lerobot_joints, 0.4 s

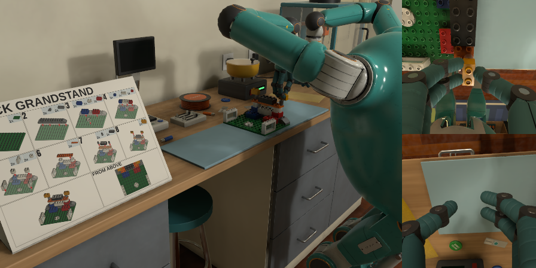R joints 131 88 -89 130 109 -84 -22, 393 -223 133, -1 0 -100, 1 100 0, 29, tips 0 -24 146, 12 22 146, -12 23 147. L joints 134 40 -84 109 -72 81 4, 392 -35 125, 1 -1 -100, -3 -100 1, 10, tips 0 13 145, 12 -14 146, -12 -14 146. Torso joints 378. Base. Camera -319 1129 494, 65 -67 -37, -72 -70 0
{"right_j1.pos": 130.8, "right_j2.pos": 87.6, "right_j3.pos": -89.5, "right_j4.pos": 129.8, "right_j5.pos": 109.3, "right_j6.pos": -83.8, "right_j7.pos": -21.5, "right_grip.pos": 23, "right_thumb_x.pos": 0.0, "right_thumb_y.pos": -23.5, "right_thumb_z.pos": 145.8, "right_index_x.pos": 11.5, "right_index_y.pos": 22.4, "right_index_z.pos": 146.5, "right_middle_x.pos": -11.5, "right_middle_y.pos": 22.5, "right_middle_z.pos": 146.8, "left_j1.pos": 134.0, "left_j2.pos": 40.2, "left_j3.pos": -84.3, "left_j4.pos": 108.9, "left_j5.pos": -72.1, "left_j6.pos": 80.7, "left_j7.pos": 4.2, "left_grip.pos": 8, "left_thumb_x.pos": 0.0, "left_thumb_y.pos": 13.4, "left_thumb_z.pos": 144.9, "left_index_x.pos": 11.5, "left_index_y.pos": -14.1, "left_index_z.pos": 146.1, "left_middle_x.pos": -11.5, "left_middle_y.pos": -13.7, "left_middle_z.pos": 146.4, "t1.pos": 377.6, "forward.pos": 0.0, "left.pos": 0.0, "turn_left.pos": 0.0}

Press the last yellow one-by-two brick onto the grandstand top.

{"right_j1.pos": 130.8, "right_j2.pos": 87.6, "right_j3.pos": -89.5, "right_j4.pos": 129.8, "right_j5.pos": 109.3, "right_j6.pos": -83.8, "right_j7.pos": -21.5, "right_grip.pos": 23, "right_thumb_x.pos": 0.0, "right_thumb_y.pos": -23.5, "right_thumb_z.pos": 145.8, "right_index_x.pos": 11.5, "right_index_y.pos": 22.4, "right_index_z.pos": 146.4, "right_middle_x.pos": -11.5, "right_middle_y.pos": 23.1, "right_middle_z.pos": 146.8, "left_j1.pos": 133.9, "left_j2.pos": 40.5, "left_j3.pos": -84.4, "left_j4.pos": 109.4, "left_j5.pos": -72.2, "left_j6.pos": 80.6, "left_j7.pos": 4.3, "left_grip.pos": 0, "left_thumb_x.pos": 0.0, "left_thumb_y.pos": -0.6, "left_thumb_z.pos": 138.5, "left_index_x.pos": 11.5, "left_index_y.pos": -3.2, "left_index_z.pos": 142.0, "left_middle_x.pos": -11.5, "left_middle_y.pos": -2.5, "left_middle_z.pos": 141.8, "t1.pos": 377.6, "forward.pos": -0.1, "left.pos": 0.1, "turn_left.pos": 0.0}
